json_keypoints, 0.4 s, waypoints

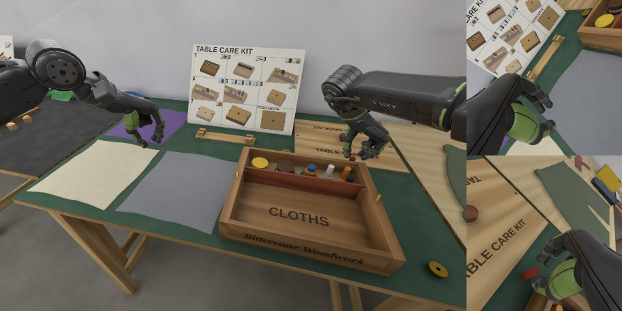R 609 -215 69, 0 -2 -100, 17 -99 1, 25, tips 14 27 125, 24 67 126, 6 67 125, -10 41 66, -21 39 60. L 464 318 129, 0 0 -100, -90 43 0, 18, tips 14 -31 124, 24 -64 126, 6 -63 125, -10 -40 66, -21 -40 59. Base. Camera 106 21 413, 76 17 -63, 22 -97 0
{"right": {"points": [609.0, -213.0, 188.9, 605.3, -192.7, 68.5, 612.8, -237.0, 69.2], "thumb": [14.5, 27.0, 124.7], "index": [24.2, 67.1, 126.0], "middle": [6.4, 66.8, 125.4], "ring": [-9.7, 40.6, 66.3], "little": [-21.0, 38.8, 59.5]}, "left": {"points": [464.2, 318.3, 249.2, 447.0, 326.4, 129.2, 480.9, 310.2, 129.1], "thumb": [14.5, -30.6, 124.1], "index": [23.8, -63.7, 125.9], "middle": [6.2, -62.8, 124.8], "ring": [-9.8, -40.1, 66.0], "little": [-21.1, -39.6, 59.5]}, "base": [0.0, 0.0, 0.000]}

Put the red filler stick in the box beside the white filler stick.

{"right": {"points": [609.4, -213.6, 178.1, 605.7, -193.2, 57.8, 613.2, -237.3, 58.5], "thumb": [14.6, 26.9, 124.7], "index": [24.2, 67.2, 126.0], "middle": [6.4, 66.9, 125.3], "ring": [-9.8, 40.7, 65.8], "little": [-21.2, 39.2, 59.1]}, "left": {"points": [464.1, 318.0, 249.3, 446.9, 326.1, 129.3, 480.8, 310.0, 129.3], "thumb": [14.6, -30.5, 124.1], "index": [23.6, -63.8, 126.0], "middle": [6.2, -62.3, 124.8], "ring": [-9.9, -39.5, 65.5], "little": [-21.3, -39.6, 59.1]}, "base": [-0.2, 0.0, 0.000]}
